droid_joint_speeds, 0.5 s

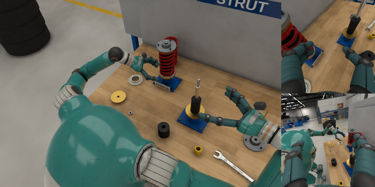R joints 43 59 54 115 -37 91 -100, 318 -295 486, 11 99 -7, 99 -12 -12, 126, tips 0 -75 146, 12 74 147, -12 74 147. L joints 57 56 -9 132 -113 75 -85, 506 109 248, 51 -61 -61, -81 -57 -12, 77, tips 0 48 146, 12 -46 147, -12 -46 147. Torso joints 381. Base. Camera -118 -428 1076, 43 47 -77, 63 -76 -12

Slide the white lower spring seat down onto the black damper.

[0.00, 0.00, 0.00, 0.00, 0.00, 0.00, 0.00, 0.00, 0.000, 0.000, 0.000, 0.000, 0.000, 0.000, 0.000, 0.000, 0.000, -0.84, 0.18, 0.52, -0.15, 0.29, -0.38, -0.67, 0.39, 0.000, 0.000, 0.000, 0.000, 0.000, 0.000, 0.000, 0.000, 0.000, 0.001, 0.000, 0.000, 0.000]
